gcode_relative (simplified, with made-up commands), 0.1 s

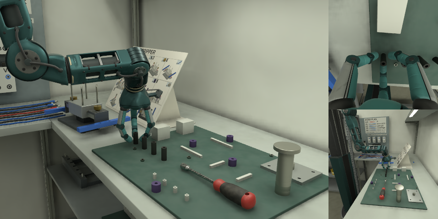R 427 8 33, 0 0 -100, -41 -91 0, 27, tips 0 -22 153, 19 11 153, -19 11 152. Base. Camera -9 -811 361, 53 81 -26, 83 -55 0

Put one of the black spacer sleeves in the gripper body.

G91 G1 X0.1 Y0.3 Z-0.8 A0.0 B0.0 C0.0 S27.4
